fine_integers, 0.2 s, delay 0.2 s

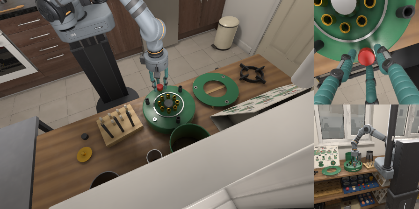R 504 287 97, 1 0 -100, 37 -93 0, 44. Base. Camera 1011 122 687, -56 15 -82, 38 92 -9
50428,28746,9654,-30832,-5978,-99,4356,0,0,0

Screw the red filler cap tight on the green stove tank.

50391,28770,9660,-30847,-5868,-149,3055,1,-11,0
